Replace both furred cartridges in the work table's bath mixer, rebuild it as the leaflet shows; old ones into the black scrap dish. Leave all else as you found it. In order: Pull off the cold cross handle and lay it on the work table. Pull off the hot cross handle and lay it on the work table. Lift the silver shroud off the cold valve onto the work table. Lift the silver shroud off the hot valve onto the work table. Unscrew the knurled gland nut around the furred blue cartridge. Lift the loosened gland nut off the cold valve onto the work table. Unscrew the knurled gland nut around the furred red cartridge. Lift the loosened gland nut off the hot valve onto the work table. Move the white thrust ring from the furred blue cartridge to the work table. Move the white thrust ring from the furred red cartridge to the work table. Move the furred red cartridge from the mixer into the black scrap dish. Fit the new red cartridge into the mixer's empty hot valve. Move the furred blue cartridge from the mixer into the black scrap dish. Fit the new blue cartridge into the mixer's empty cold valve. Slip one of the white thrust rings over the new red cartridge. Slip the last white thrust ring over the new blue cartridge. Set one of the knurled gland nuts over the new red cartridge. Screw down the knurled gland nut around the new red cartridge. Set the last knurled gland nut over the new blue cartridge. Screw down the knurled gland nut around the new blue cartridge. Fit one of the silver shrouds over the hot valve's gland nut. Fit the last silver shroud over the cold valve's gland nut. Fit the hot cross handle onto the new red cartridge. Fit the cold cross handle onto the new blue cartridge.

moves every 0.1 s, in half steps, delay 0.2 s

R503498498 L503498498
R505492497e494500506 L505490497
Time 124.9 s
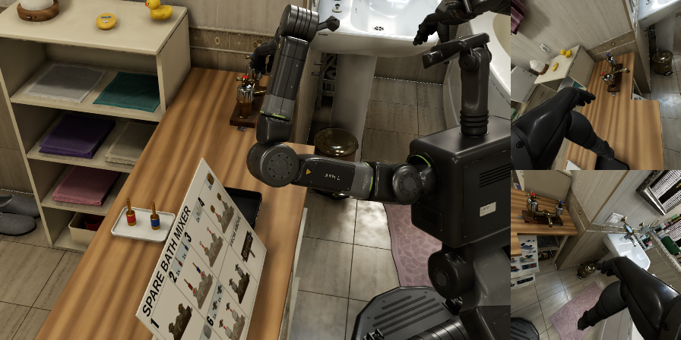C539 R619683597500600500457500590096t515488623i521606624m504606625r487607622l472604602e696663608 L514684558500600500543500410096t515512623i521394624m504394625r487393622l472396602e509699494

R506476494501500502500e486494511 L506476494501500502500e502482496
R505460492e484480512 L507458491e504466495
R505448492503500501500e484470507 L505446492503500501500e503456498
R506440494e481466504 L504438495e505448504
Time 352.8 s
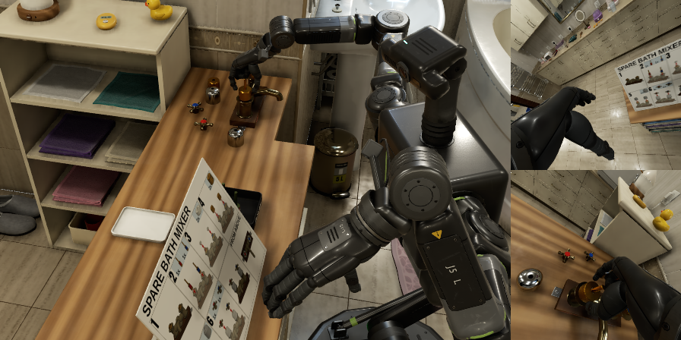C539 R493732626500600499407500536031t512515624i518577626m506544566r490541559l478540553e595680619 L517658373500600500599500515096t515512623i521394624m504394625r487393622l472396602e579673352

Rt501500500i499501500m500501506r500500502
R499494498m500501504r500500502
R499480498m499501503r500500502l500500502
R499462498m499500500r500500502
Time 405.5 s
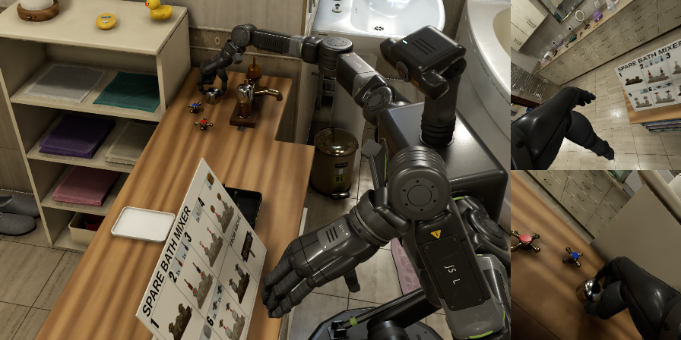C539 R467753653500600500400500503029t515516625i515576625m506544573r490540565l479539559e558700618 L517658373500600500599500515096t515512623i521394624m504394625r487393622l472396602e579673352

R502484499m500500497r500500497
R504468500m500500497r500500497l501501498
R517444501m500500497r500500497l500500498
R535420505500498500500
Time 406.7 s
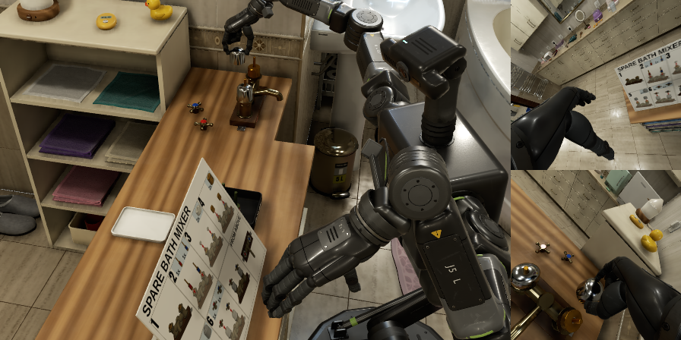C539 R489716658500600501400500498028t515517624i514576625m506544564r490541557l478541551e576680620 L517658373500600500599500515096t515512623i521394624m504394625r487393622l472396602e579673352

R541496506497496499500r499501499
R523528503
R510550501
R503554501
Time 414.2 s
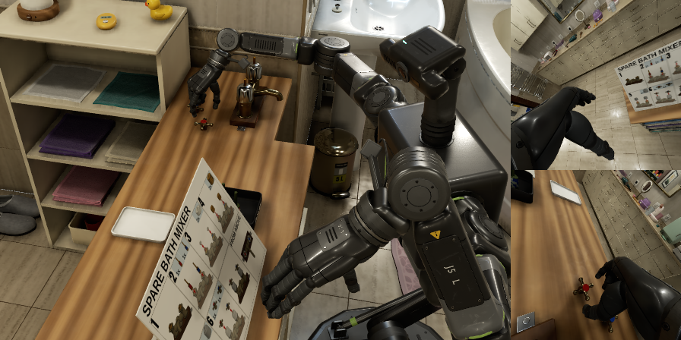C539 R462746614500600500420500440039t515509624i514584625m506543574r490540566l479540559e556699617 L516658373500600500599500515096t515512623i521394624m504394625r487393622l472396602e579673352

R502502499500500500500
hold
hold
R502498499
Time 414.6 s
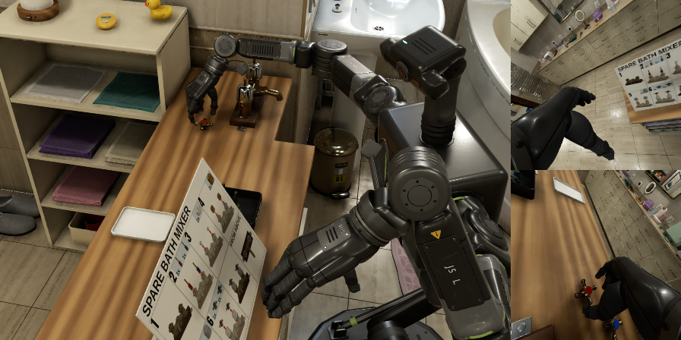C539 R461749613500600500421500439039t515509624i514584625m506543574r490540566l479540559e554701616 L517658373500600500599500515096t515512623i521394624m504394625r487393622l472396602e579673352

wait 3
R501502497500496500500t500505500i500495500
R502508496500494500500t500510500i500489500
R501520495500492500500t500511500i500488500
R502528496500494500500t500510500i500488500
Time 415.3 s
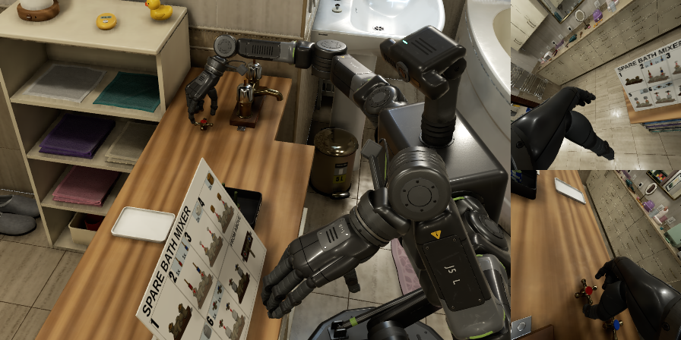C539 R461750613500600500422500437035t515512624i514581625m506543574r490540566l479540559e554701616 L517658373500600500599500515096t515512623i521394624m504394625r487393622l472396602e579673352

R502526496500496500500t500509500i500495500
R502518499t500503500i500496500
Rt500504500
Rt500503499i501494499
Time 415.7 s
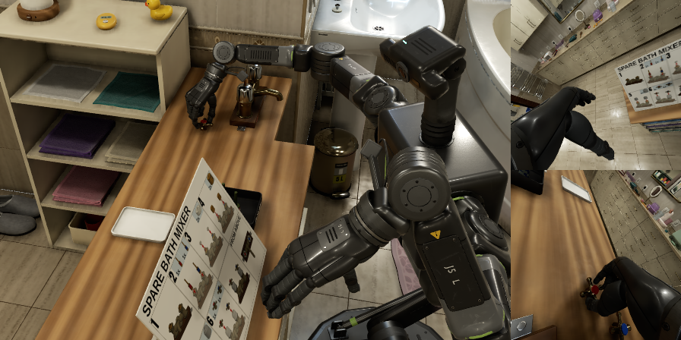C539 R462756612500600500425500434017t515524625i515569625m506543574r490540566l479540559e553703616 L516658373500600500599500515096t515512623i521394624m504394625r487393622l472396602e579673352

R502498499t500502500i500498500
hold
hold
hold
Rt500505500i500494500
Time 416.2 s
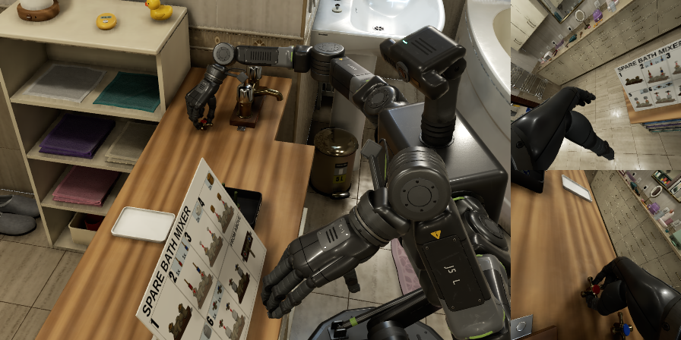C539 R462756612500600500425500434013t515527625i515566626m506543574r490540566l479540559e553703616 L517658373500600500599500515096t515512623i521394624m504394625r487393622l472396602e579673352

hold
Rt500505500i501494500
Rt500502499i500497499
Rt500506498i501493498m500500499r500500499l500500499
Rt501511496i502489496m500500497r500500497l500500497
Rt501514496i502487496
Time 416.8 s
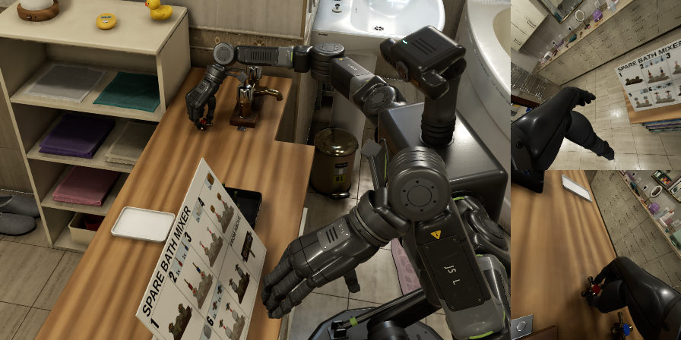C539 R462756612500600500425500434008t515530625i515562626m506543574r490540566l479540559e553703616 L517658373500600500599500515096t515512623i521394624m504394625r487393622l472396602e579673352

Rm500500497r500500497l501500497
R502490499m500500497r500500497
R502476499m500500497r500500497l500500498
R509454504m500500497r500500497l500500498
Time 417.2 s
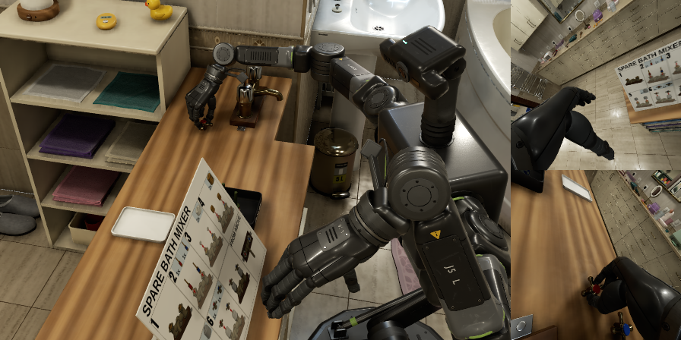C539 R462757612500600500425500434006t515531624i515561625m506543571r490540563l479540556e553703616 L516658373500600500599500515096t515512623i521394624m504394625r487393622l472396602e579673352

R523430507500502500500
R538410513500504500500m500500497r500501497l500501498
R550402517500504500500
R556400520498504501500m500500497l500501498
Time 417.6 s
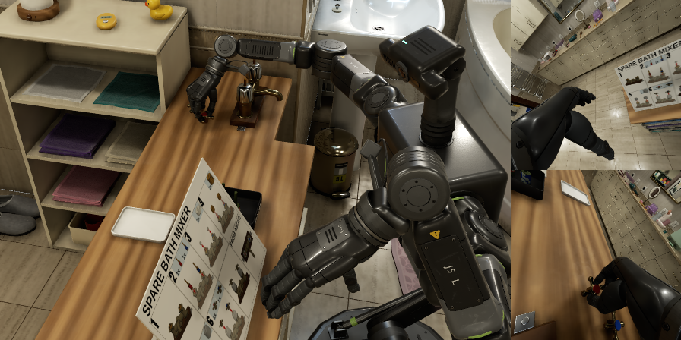C539 R464748613500600500424500435006t515531624i515561626m506544568r490540559l479540554e555701617 L516658373500600500599500515096t515512623i521394624m504394625r487393622l472396602e579673352

R559402521498504501500m500500497r500501499
R563406523500506500500
R569410526500506500500
R572430527499506498500m500501499r499501499l500501499e558468503
